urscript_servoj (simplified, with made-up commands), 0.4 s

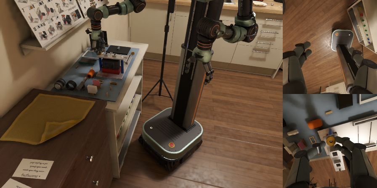R joints -2 29 96 29 -92 158, 407 -395 173, 0 0 -100, -91 -42 0, 23, tips 0 -20 145, 12 20 146, -12 20 146. L joints -28 8 139 7 -110 96, 253 252 254, 0 0 -100, 0 -100 0, 100, tips 0 60 146, 12 -58 147, -12 -58 147. Torso joints 932. Base. Camera 992 671 789, -52 -57 -63, -75 66 2
right: servoj([-0.0426, 0.5102, 1.6686, 0.5071, -1.6107, 2.7519])
right: rq_move(209)
right: set_thumb([0.000, -0.020, 0.145])
right: set_index([0.012, 0.020, 0.146])
right: set_middle([-0.012, 0.020, 0.146])
left: servoj([-0.4909, 0.1388, 2.4211, 0.1295, -1.9248, 1.6816])
left: rq_move(52)
left: set_thumb([0.000, 0.060, 0.146])
left: set_index([0.012, -0.058, 0.147])
left: set_middle([-0.012, -0.058, 0.147])
set_torso([0.932])
set_base([0.000, 0.000, 0.0000])

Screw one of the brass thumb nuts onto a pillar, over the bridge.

right: servoj([-0.0466, 0.5167, 1.6824, 0.5168, -1.6172, 1.8779])
right: rq_move(202)
right: set_thumb([0.000, -0.022, 0.146])
right: set_index([0.012, 0.021, 0.146])
right: set_middle([-0.012, 0.021, 0.146])
left: set_thumb([0.000, 0.059, 0.145])
set_base([0.000, 0.000, -0.0002])
